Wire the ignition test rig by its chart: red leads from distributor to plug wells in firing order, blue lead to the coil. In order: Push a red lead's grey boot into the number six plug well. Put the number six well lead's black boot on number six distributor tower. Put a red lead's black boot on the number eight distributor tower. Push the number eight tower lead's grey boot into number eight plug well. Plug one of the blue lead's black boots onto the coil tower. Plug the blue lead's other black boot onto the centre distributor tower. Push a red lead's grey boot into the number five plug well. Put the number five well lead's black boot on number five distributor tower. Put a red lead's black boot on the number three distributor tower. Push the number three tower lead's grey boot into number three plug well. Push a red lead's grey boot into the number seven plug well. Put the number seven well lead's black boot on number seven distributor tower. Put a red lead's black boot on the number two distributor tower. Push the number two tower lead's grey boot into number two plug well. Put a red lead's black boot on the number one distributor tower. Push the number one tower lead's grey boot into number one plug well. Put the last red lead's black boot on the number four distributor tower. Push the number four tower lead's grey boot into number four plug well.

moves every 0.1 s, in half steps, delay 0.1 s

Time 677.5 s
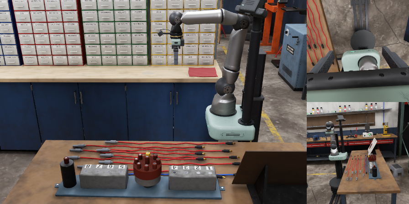C524 R529631692500600500505500600110e618580702

hold
B501500502
B503500507
B505500513
B508500520
B510500527
B513499533
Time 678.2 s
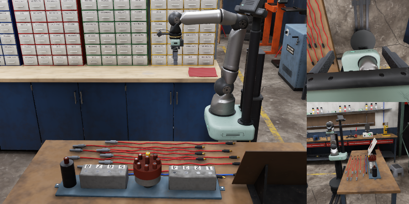C524 R527631688500600500502500600110e616580703

B516499539
B520499545
B522497551
B525496557
B527495561
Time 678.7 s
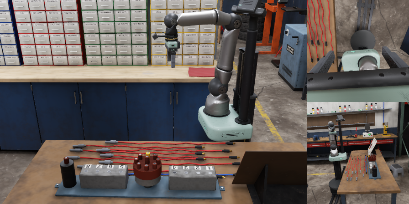C524 R521631676500600500486500599110e606580704

B530492565
B532490569
B534488573
B536486576
B537483579
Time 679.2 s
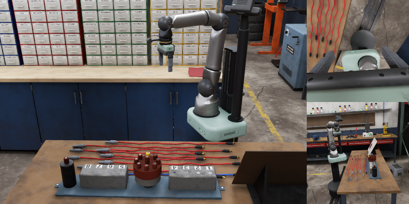C524 R513631657500600500461500592110e588580706

B536479581
B536476582
B536474583
B534472583
B532470583
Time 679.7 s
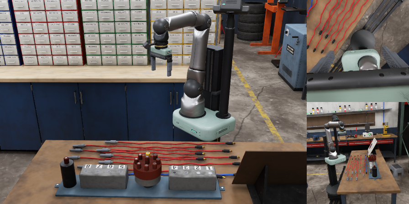C524 R507631638500600500435500576110e564580708

B529468583
B526466581
B524466580
B521467578
B518468575
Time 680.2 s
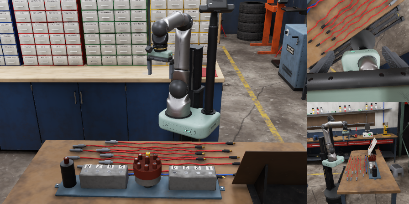C524 R506631626500600500415500552110e539580710

B515469571
B511470568
B509472564
B507475559
B505477553
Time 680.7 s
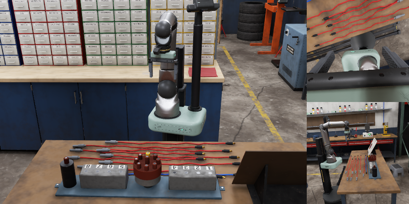C524 R510631621500600500404500527110e519580711

B504480548
B502483543
B501486537
B501488531
B501490524
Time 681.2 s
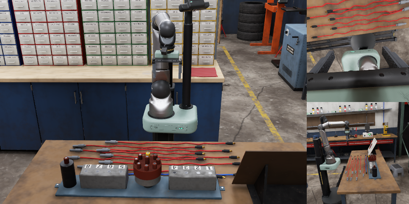C524 R514631622500600500400500510110e507580711

B500493517
B500496511
hold
hold
hold
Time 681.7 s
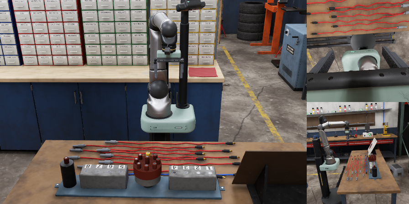C524 R516631622500600500400500504110e504580711

hold
hold
hold
R497502499503492501460
R493506500506484501460
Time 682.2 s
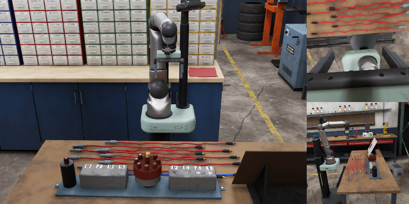C524 R516631622500600500400500504110e504580711

R483512500511472502460
R472518502517460503460
R459524496522448504473
R447530493524440508500
R432536486527440511500
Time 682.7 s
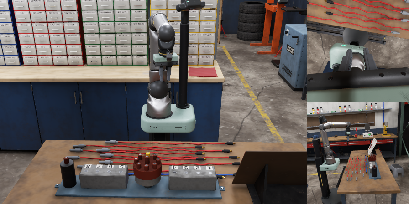C524 R510635622496599512404499473026e503580705

R421536479526440516500
R410536467523440520500
R403538457523440523500
R398538441520442525500
R394538429516442528500
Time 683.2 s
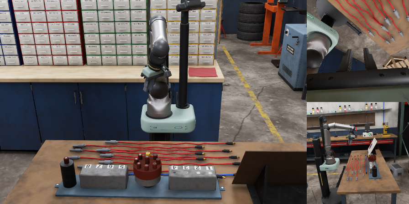C524 R487645614469592526434500424026e505579689

R393536418513444530500
R399532411510446529500
R415528413508452526500
R430522422503460522500
R451516442500470517500
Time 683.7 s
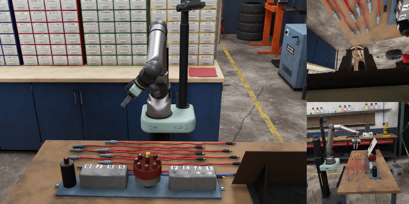C524 R460654593438577514479501402026e505583671

R470510462498480511500
R487504480499490506500
hold
hold
hold
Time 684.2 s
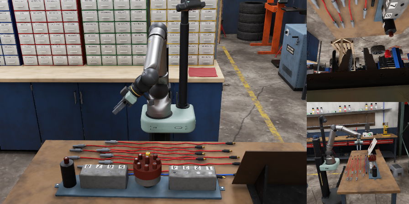C524 R453657584430571504495501400026e504584666

R502502499
R500510500e500510500
R500520500e500522500
R500530500e500532500
R500538500e500538500
